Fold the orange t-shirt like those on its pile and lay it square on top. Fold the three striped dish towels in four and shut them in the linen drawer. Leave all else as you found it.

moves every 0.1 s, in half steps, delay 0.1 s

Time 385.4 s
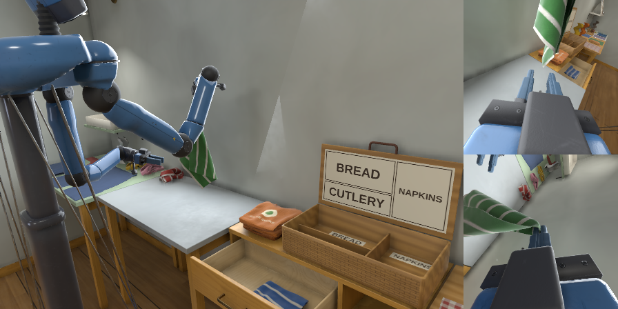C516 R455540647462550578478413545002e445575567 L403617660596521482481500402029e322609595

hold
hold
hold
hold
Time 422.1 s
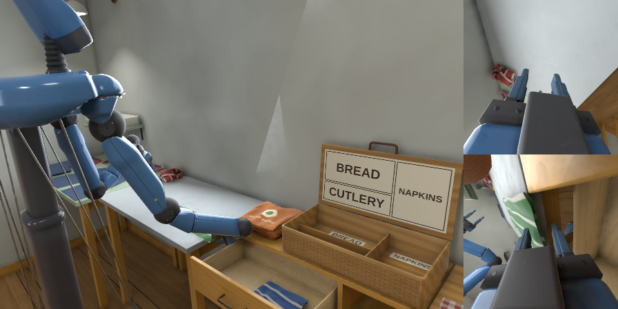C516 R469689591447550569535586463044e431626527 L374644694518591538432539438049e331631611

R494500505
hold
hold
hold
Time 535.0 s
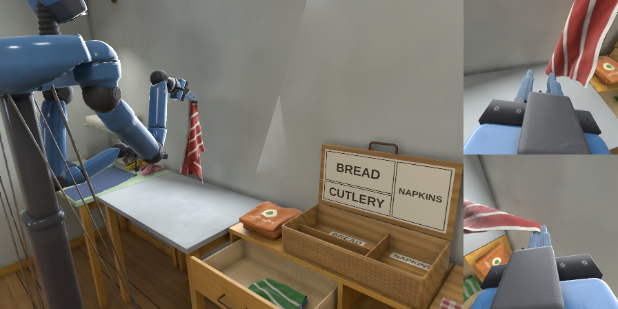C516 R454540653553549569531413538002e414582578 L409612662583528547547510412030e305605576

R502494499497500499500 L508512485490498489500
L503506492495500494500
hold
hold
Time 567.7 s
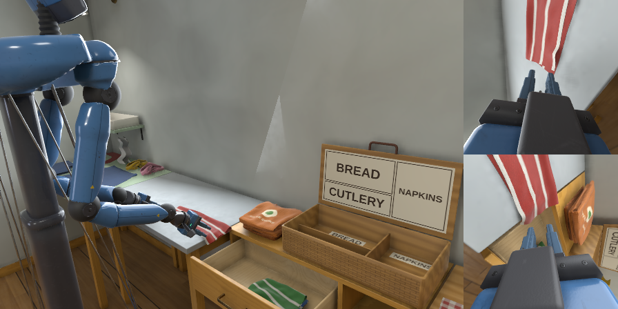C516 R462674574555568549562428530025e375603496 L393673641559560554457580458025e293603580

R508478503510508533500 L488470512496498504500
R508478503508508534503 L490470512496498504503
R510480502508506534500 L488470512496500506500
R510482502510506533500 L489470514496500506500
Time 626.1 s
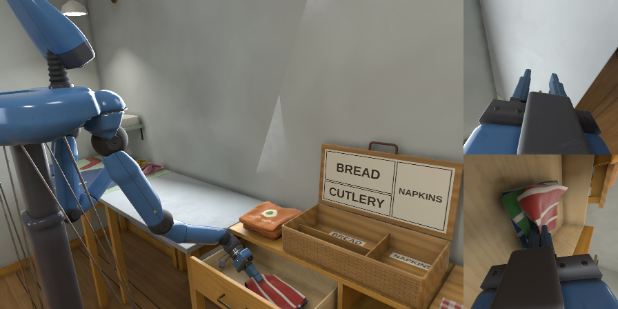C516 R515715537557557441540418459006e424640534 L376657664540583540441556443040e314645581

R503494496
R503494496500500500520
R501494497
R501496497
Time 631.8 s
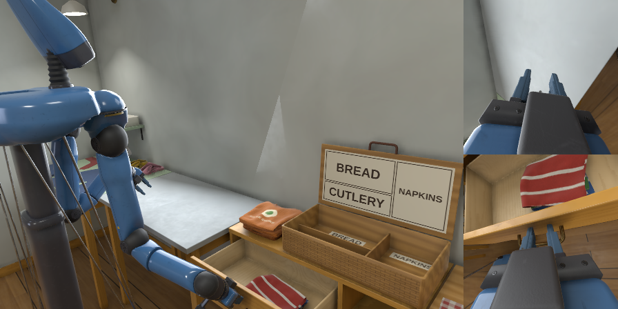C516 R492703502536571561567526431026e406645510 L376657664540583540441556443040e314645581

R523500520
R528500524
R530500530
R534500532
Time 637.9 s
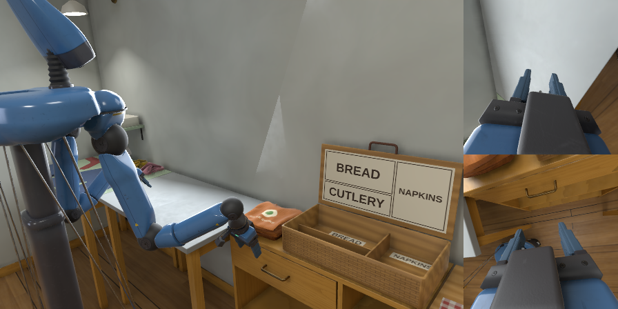C516 R507667519522590538569513429071e421643511 L376657664540583540441556443040e314645581

hold
hold
hold
hold
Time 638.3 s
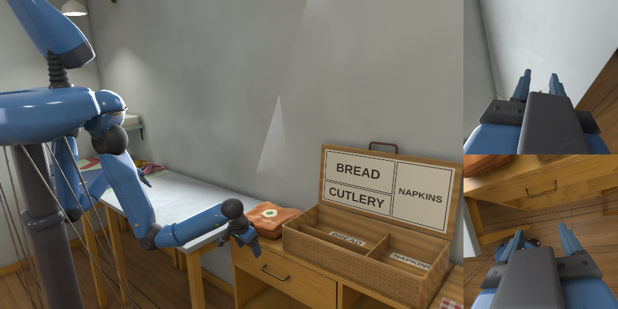C516 R507667519522590538569513429071e421643511 L376657664540583540441556443040e314645581

hold
hold
hold
hold
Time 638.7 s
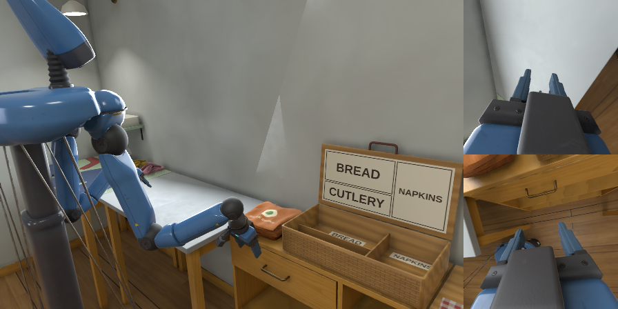C516 R507667519522590538569513429071e421643511 L376657664540583540441556443040e314645581

done
